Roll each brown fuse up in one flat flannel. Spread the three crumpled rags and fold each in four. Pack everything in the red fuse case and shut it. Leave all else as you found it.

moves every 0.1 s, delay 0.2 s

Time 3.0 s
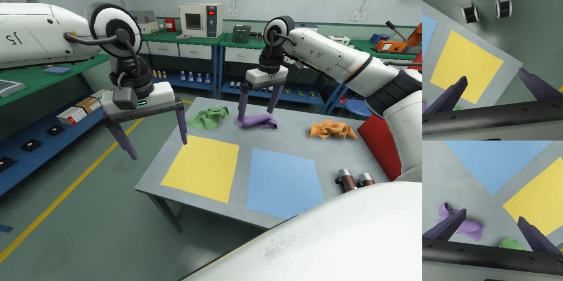C547 R542581363500600500408500461128e596533314 L462574314500600500408500460128e408504262 E477546

hold
B501500495
B499500485
B500500472
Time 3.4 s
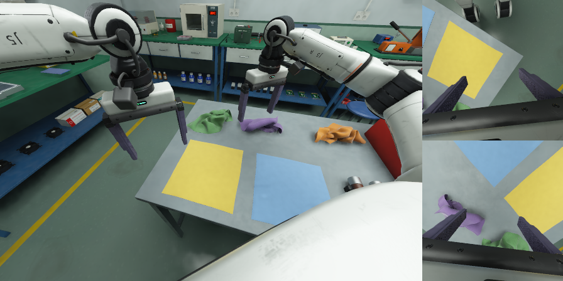C547 R542581363500600500408500461128e596533314 L462574314500600500408500461128e408504262 E477546

R501501500 B501500460
R502500500 L501500501 B501500450
B500500441
R501500500 L501500500 B500500434
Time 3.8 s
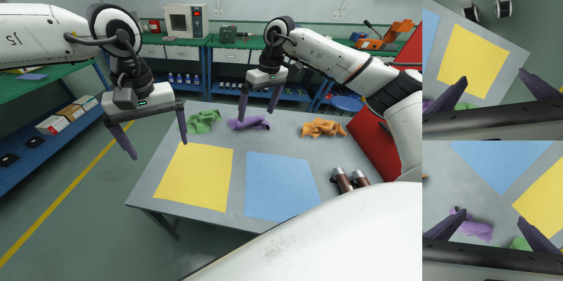C546 R542581363500600500408500461128e596533314 L462574315500600500408500460128e408504263 E477546

B500500429
B500500426
B500500425
B500500426
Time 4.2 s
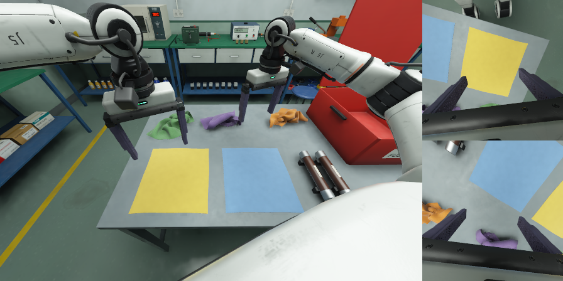C547 R543581363500600500408500461128e596533313 L462574315500600500408500461128e408504263 E477546

B500500430
B500500435
B500500443
B500500452
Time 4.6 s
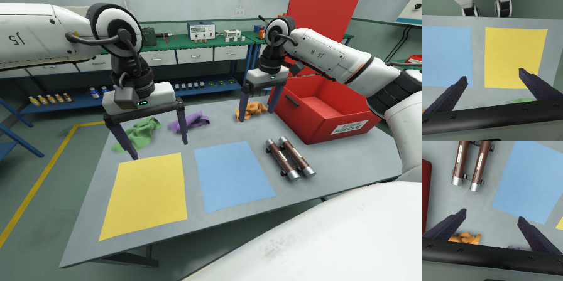C546 R543581363500600500408500461128e596533313 L462574315500600500408500461128e408504263 E477546

B500500463
R499500500 B500500475
L499500500 B500500488
R498500500 L498500499
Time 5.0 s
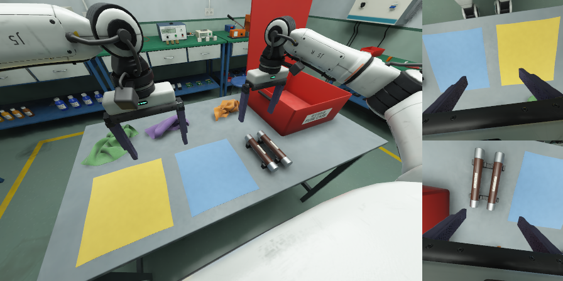C546 R542581363500600500408500461128e596533314 L462574315500600500408500460128e408504263 E477546

hold
L500500500
hold
hold
